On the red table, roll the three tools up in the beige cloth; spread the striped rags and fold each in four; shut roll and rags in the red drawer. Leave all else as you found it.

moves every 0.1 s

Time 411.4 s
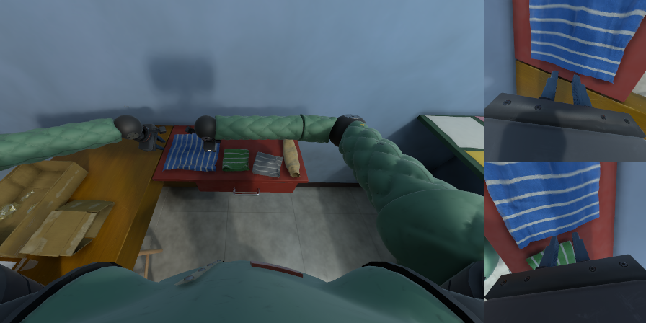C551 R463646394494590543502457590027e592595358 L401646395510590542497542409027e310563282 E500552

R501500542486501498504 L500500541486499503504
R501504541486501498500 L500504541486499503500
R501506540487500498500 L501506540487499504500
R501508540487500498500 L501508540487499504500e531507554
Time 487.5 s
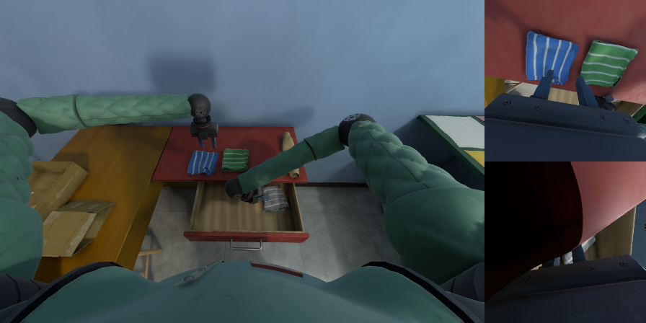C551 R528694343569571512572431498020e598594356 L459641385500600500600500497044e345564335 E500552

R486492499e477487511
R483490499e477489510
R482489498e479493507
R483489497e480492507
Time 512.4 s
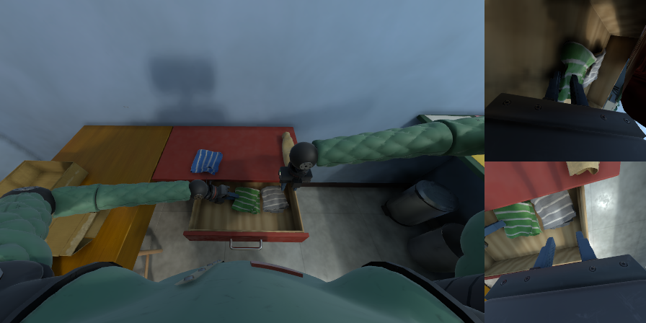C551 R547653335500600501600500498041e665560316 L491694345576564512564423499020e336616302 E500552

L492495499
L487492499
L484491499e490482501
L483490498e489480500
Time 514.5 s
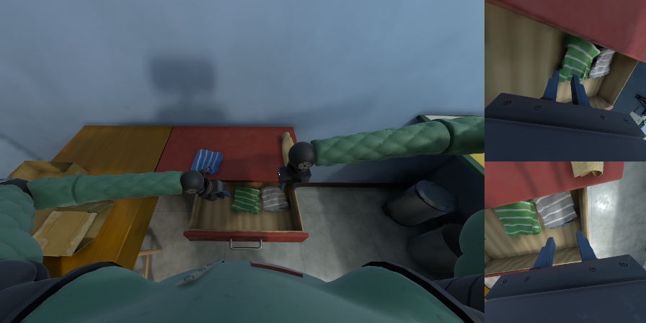C551 R545653335500600500600500503041e664560318 L479677339553584513585447498024e330605303 E500552

R486495506500485500500 L492489496501500502500
R484494508500483500500 L490488496
R484495507500483500500e481492521 L489488497501499501500
R484495507500483500500e482492520 L488488497501499502500
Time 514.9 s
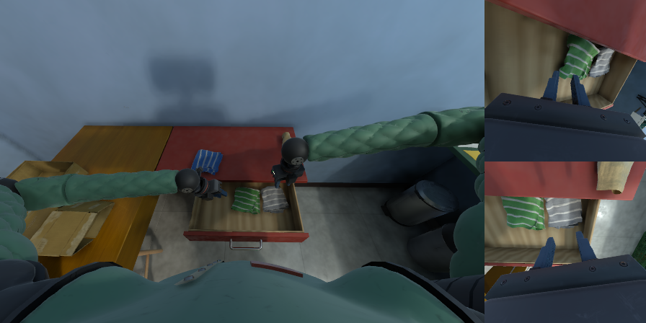C551 R540652338500600500597500526041e658558325 L475673338551585514586449498024e328601300 E500552

R483494508500483500503 L488487496
R482494508500483500500 L487487497500500501500
R482496508500483500500 L486487497501500501500
R482496508500482500500 L486486497501500502500e491485495
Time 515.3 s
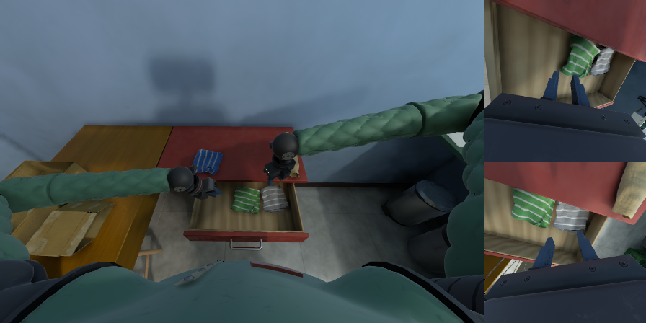C551 R532650342500600500587500549044e651556333 L470668337549586515587450498024e324596297 E500552

R482495509500482500500 L485486497501499502500e491484495
R482496509500483500500 L486487497
R481497509500483500500 L485487497500500502500
R480496509501483500500e477495518 L483485498501500502500
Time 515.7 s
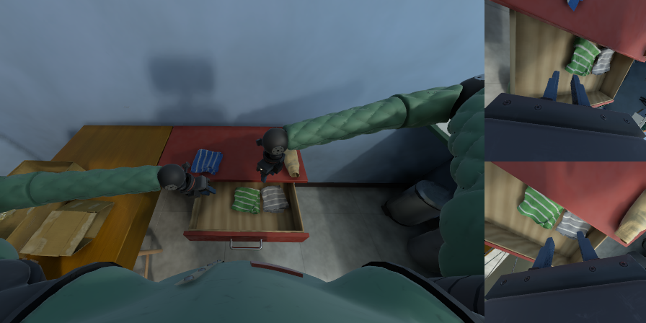C551 R525648346500600500572500570044e643553340 L463662336547587516588452498024e319590293 E500552

R480496510501483500503e476493518 L481485498
R480496510500483500500 L480485497501499501500
R479496510500483500500 L478484498
R479496511500483501500 L478483498501499501500
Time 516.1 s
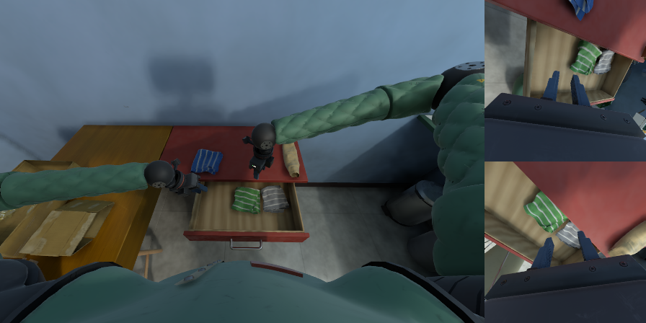C551 R516647351501600500553499585047e635550347 L455656336546587518589454498024e314582285 E500552

R478497511500482501500 L476483498
R478497512500483500500 L476484497501500501500
R477496511500483500500e473497515 L476484498502500501500
R477497511500483500503 L476484498
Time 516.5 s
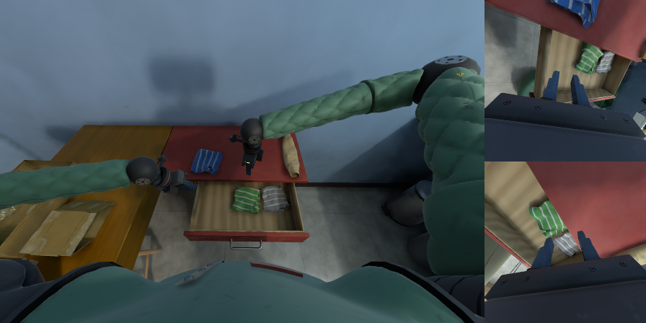C551 R506646356501600500530500595047e625549353 L445650336545587520589455498024e308573274 E500552

R477497511500483500500 L476484498501499501500
R477499510500483500500 L477486499
R477498511501483501500e473498512 L478487499501500501500
R477499510501483501500 L478488499
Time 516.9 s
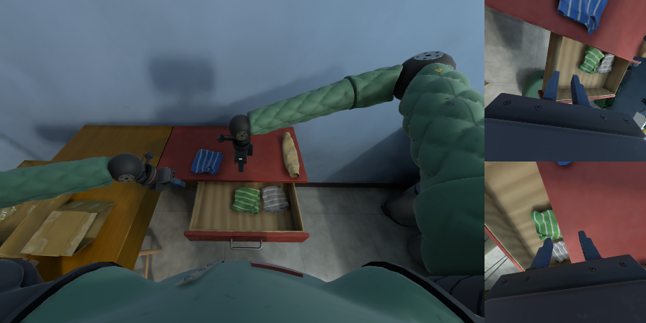C551 R497647361500600500505500600050e615549358 L435645336544587521590456498024e305565264 E500552

R477498510500483500500 L478487498501499500500
R476500509500482500500 L477488499
R476499510500483500500 L476487499501500501500
R475500510500483500500 L475487499501500501500
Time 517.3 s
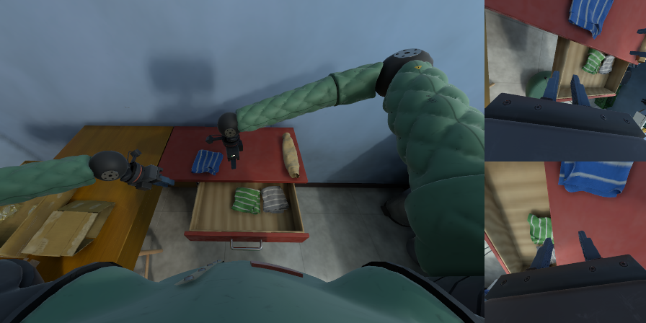C551 R487647366501600500480500598050e605549362 L425641336543587523590456498024e303558253 E500552

R475500510500483500503 L476487499
R475500509501482501500e471502509 L477488499e499493488
R476500509501483501500e472501508 L480490499501500501500e499491481
R475501509500483500500 L481491499e499492483
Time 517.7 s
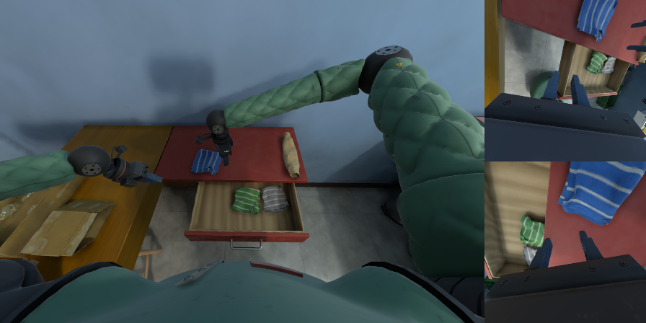C551 R476647371500600500456500590053e595548366 L415636336543587523590457498024e302551242 E500552

R476500509500483500500 L484491499501499500500e500492486
R477501507500483500500 L488493499501499500500e499496491
R478501507501483501500 L492495499e500499494
R479501506501483501500 L496496499
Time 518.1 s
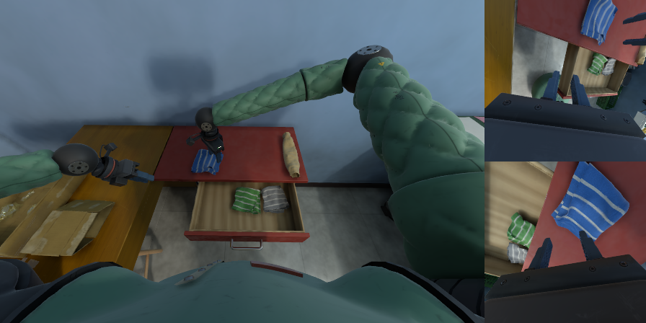C551 R466648374501600500435500576053e585549368 L409633336542587525590457498024e302548236 E500552

R479501506500483500500 L499498499
R479501506500483500500
R479502506500482500500
R481502506500483500500
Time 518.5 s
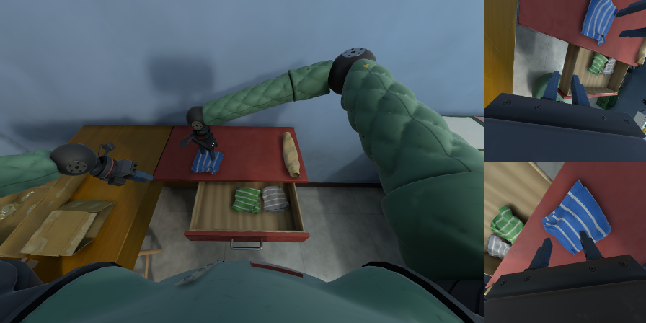C551 R457649378501600500418500558053e576551369 L409633336542587525590457498024e302548235 E500552

R481502505500483500503e476506502
R482502505501483501500e476505502 Le500502505
R481502505501482501500e475506501
R482504504500483500500e476510501 Le499506503
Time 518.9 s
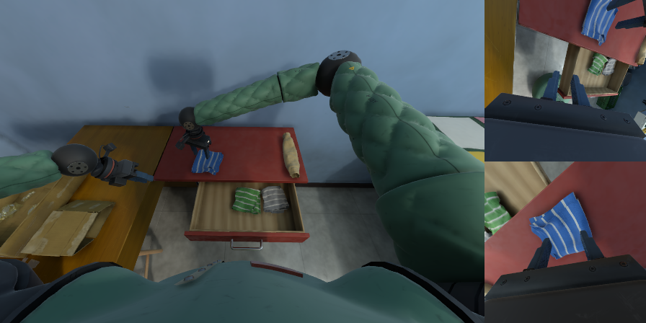C551 R449652380500600500407500536056e568553370 L409634336542587525590457498024e302548236 E500552

R481502505500483500500e476508501
R483506503500483500500e477511500 Le501509503
R483501503500483500500
R487500503501486500500
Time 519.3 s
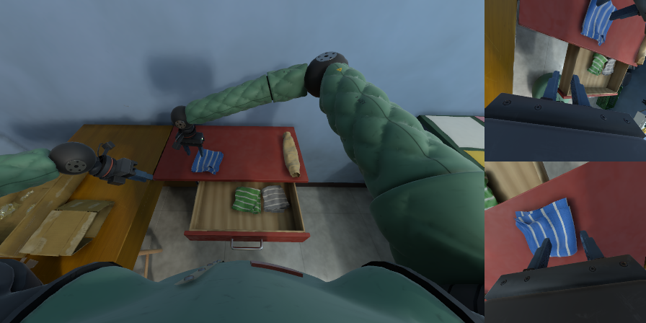C551 R442652382501600500401501511056e560554370 L409633336542587525590457498024e302548235 E500552

R492505500500490501500
R496500501500495501500
hold
hold
